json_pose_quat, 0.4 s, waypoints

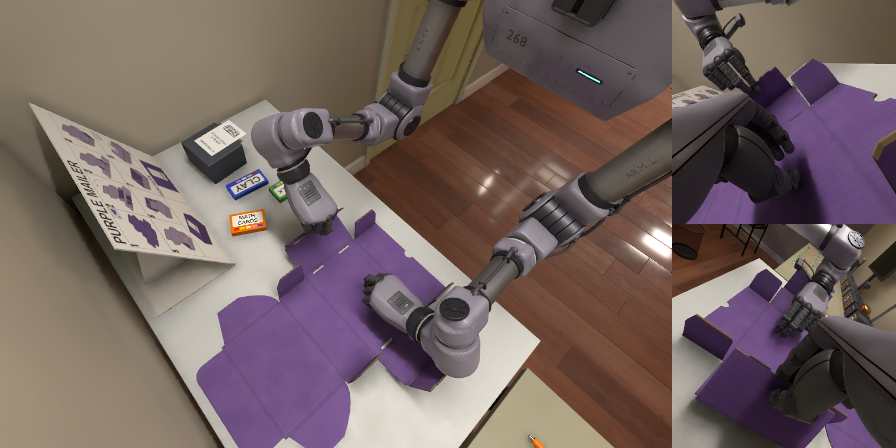R 404 -163 98, 0 4 -100, 1 100 4, 1, tips 15 32 124, 21 49 125, 5 47 124, -12 43 56, -28 40 50. L 392 17 24, -2 -41 -91, 3 91 -41, 18, tips 14 -29 123, 22 -62 125, 5 -62 125, -11 -40 66, -27 -37 60. Base. Camera 663 134 746, -38 -37 -85, -75 67 4
{"right": {"position": [0.404, -0.163, 0.098], "rotation": [0.000, 0.003, 1.000, 0.020], "gripper": 0.001, "thumb": [0.015, 0.032, 0.124], "index": [0.021, 0.049, 0.125], "middle": [0.005, 0.047, 0.124], "ring": [-0.012, 0.043, 0.056], "little": [-0.028, 0.040, 0.050]}, "left": {"position": [0.392, 0.017, 0.024], "rotation": [0.005, -0.017, -0.978, 0.207], "gripper": 0.018, "thumb": [0.014, -0.029, 0.123], "index": [0.022, -0.062, 0.125], "middle": [0.005, -0.062, 0.125], "ring": [-0.011, -0.040, 0.066], "little": [-0.027, -0.037, 0.060]}, "base": [0.000, 0.000, 0.000]}

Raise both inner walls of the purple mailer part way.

{"right": {"position": [0.404, -0.171, 0.123], "rotation": [0.000, 0.001, 0.996, 0.091], "gripper": 0.000, "thumb": [0.016, 0.048, 0.119], "index": [0.019, 0.039, 0.120], "middle": [0.005, 0.041, 0.121], "ring": [-0.012, 0.042, 0.056], "little": [-0.027, 0.039, 0.051]}, "left": {"position": [0.391, 0.020, 0.016], "rotation": [0.007, -0.018, -0.977, 0.211], "gripper": 0.036, "thumb": [0.009, -0.012, 0.126], "middle": [0.005, -0.063, 0.126]}}
